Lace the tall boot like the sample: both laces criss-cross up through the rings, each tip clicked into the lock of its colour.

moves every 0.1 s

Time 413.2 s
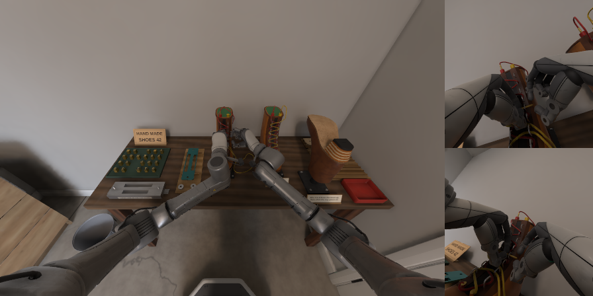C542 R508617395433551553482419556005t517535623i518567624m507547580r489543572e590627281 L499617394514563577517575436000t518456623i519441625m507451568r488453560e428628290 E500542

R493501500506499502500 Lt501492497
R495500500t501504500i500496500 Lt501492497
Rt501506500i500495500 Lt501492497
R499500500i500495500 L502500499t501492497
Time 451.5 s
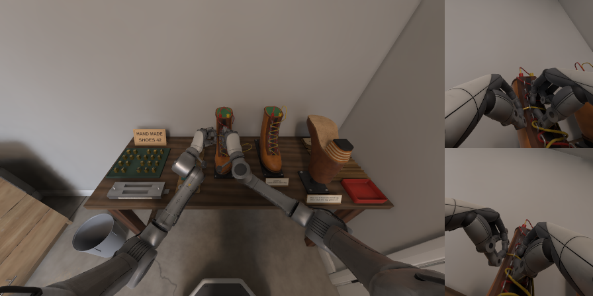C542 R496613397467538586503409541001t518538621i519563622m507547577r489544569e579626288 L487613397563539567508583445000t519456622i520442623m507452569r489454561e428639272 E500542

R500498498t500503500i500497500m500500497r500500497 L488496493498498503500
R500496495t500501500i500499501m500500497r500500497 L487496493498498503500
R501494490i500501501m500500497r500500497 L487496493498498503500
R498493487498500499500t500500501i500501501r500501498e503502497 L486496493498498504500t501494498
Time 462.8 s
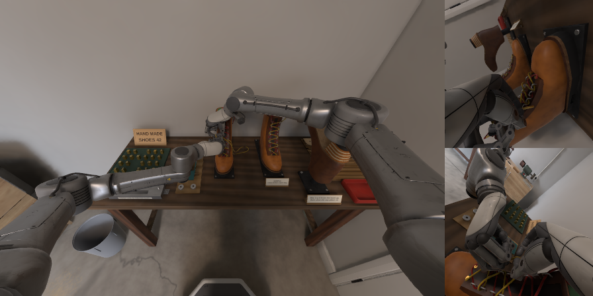C542 R488609391499598518400498502000t518540622i519561623m507547574r489545566e580550327 L489614388506522597400496507000t519456623i519442625m507453574r489455566e385595301 E500542

Ri499506500m500500502r500499505
Rt500498500i500502500m500500502r500499504
Rm499500505
R501497498i500499500m499500502
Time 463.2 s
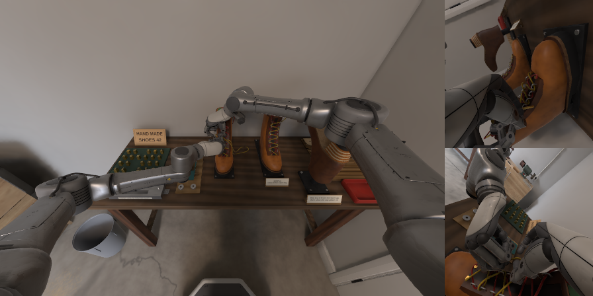C542 R488609391499598517400498502006t517535622i519567624m507547579r489544572e580550327 L489614388506522597400496507000t519456623i519442625m507453574r489455566e385595301 E500542

R502493498m500500502 Lm500500499
R505489497502501500500m500500501 L501498498500499499500
R511486496506505502500 L501497498500496497500r500500499
R517486495510509504500 L502496497499490495500
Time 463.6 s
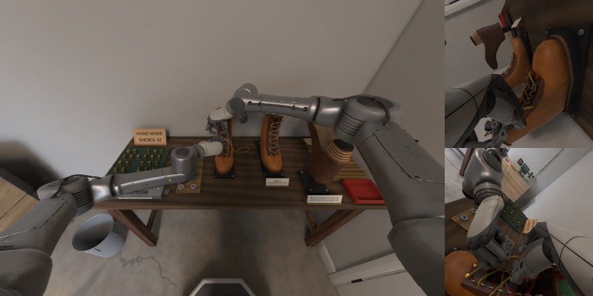C542 R490605390499598521400497505006t517535622i519566624m507547580r489544572e585547326 L489613388504522597400498505000t519456623i519442625m507453573r489455566e386596300 E500542

R521491494512513507500 L505494495498484492500
R523496493511517509500 L505492494497479489500t501493497i501507496m500500499r500500499
R522500492509518511500 L505493494498478486500t501492497m500500498e531530497
R520500493508518512500 L504494496499479482500t501492497i502508496r500499498
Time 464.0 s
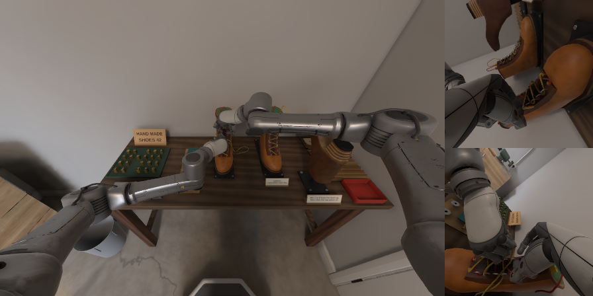C542 R499602388493592539406481529006t517535622i519566624m507547580r489544572e600552319 L489611386480528594405517475000t519455623i519442625m507453572r489455564e394606300 E500542

R519501494506518513500 L503494497502480478500t501492497m500500498
R519501495504518514500 L502495498505481475500
R519501496502518515500 L502496499508482472500i501508496e541538478
R518501498499518516500 L502496500509484470500e540531480
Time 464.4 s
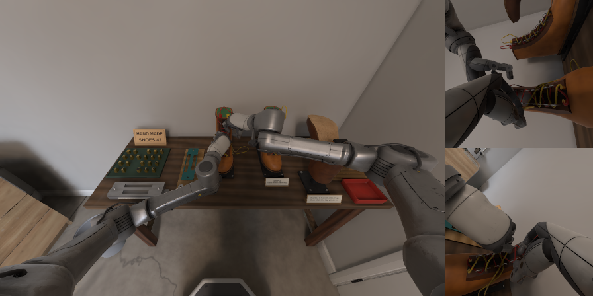C542 R507602387485588545423461551006t517535622i519566624m507547580r489544572e610572310 L489609386467533589428552454000t519455623i520442625m507453571r489454563e410622292 E500542

R515503501497518518500 L502496501510486468500e538525482
R514504504496517520500 L502496501510488466500e535519485
R515505504495516522500 L502496501509492464500t501493497e529513489
R515506504494515524500 L501494501509496463500e523509491
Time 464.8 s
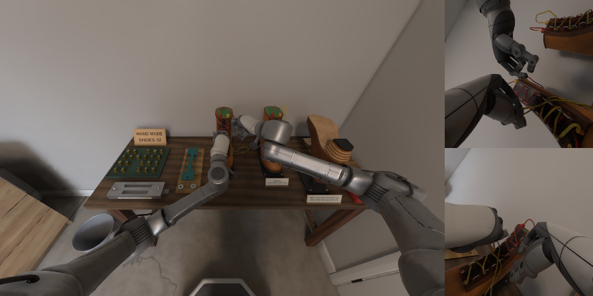C542 R513603388469584544452446569006t517535622i519566624m507547580r489544572e611591300 L491608387473538588471585455000t519455623i519443625m507453571r489454563e424631285 E500542

R514507504494513525500 L500494501509499462500e516506493
R512508505494510524500 L500495502509501464500
R507509506494506522500 L502497505507501472500
R502508506496503517500 L503499508505501482500
